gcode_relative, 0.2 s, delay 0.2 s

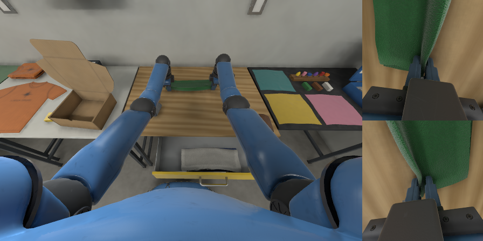R 784 -228 818, 20 0 -98, 98 0 20, 14. L 772 85 817, 20 -6 -98, -98 0 -20, 13. Base. Head 0 56. Camera 100 0 1402, 56 0 -83, 0 -100 0

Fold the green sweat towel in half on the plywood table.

T1 G91 G1 X0.0 Y0.0 Z0.0 A0.2 B-0.1 C0.0 S4.3
T2 G91 G1 X-0.6 Y-0.2 Z0.9 A0.0 B0.0 C0.0 S7.5
